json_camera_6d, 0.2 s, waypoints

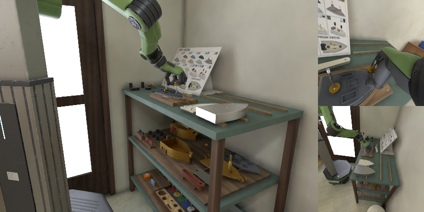R 89 -100 1032, 16 84 53, 97 -5 -22, 10, tips 17 29 107, 18 63 108, 6 45 64, -10 43 58. Base. Camera 1050, -1 -97 -26
{"arm": {"position": [0.089, -0.100, 1.032], "rotation": [0.158, -0.547, 0.822, 0.975, -0.046, -0.218], "gripper": 0.010, "thumb": [0.017, 0.029, 0.107], "index": [0.018, 0.063, 0.108], "middle": [0.006, 0.045, 0.064], "ring": [-0.010, 0.043, 0.058]}, "base": [0.000, 0.000, 0.000]}

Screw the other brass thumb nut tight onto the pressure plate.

{"arm": {"position": [0.088, -0.082, 1.037], "rotation": [0.162, -0.535, 0.829, 0.977, -0.029, -0.210], "gripper": 0.000, "thumb": [0.017, 0.033, 0.105], "index": [0.019, 0.056, 0.106], "middle": [0.006, 0.045, 0.064], "ring": [-0.010, 0.043, 0.057]}, "base": [0.000, 0.000, -0.001]}
